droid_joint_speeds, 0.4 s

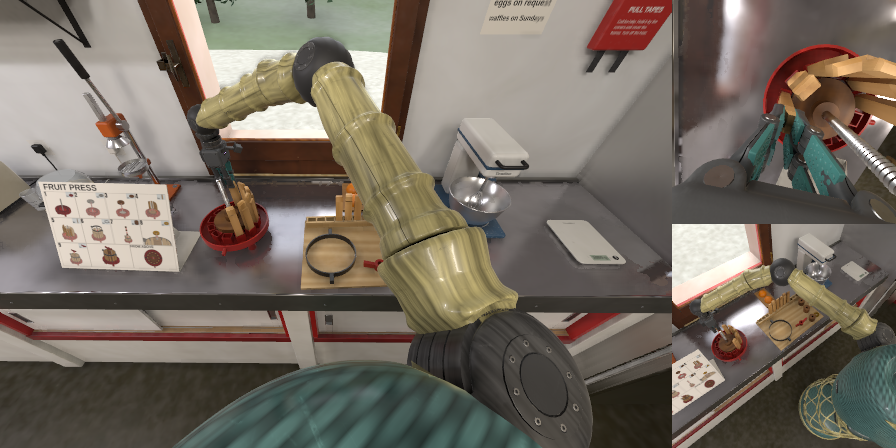R joints 112 20 36 63 133 65 -27, 961 -245 196, 0 -1 -100, -76 65 -1, 11. Torso joints 771. Base. Head -40 45. Camera 113 -53 752, 54 -45 -71, -64 -77 0

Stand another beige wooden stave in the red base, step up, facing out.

[0.00, 0.00, 0.00, 0.00, 0.00, 0.00, 0.00, 0.78, 0.000, 0.000, 0.000, 0.000, 0.00, 0.00]
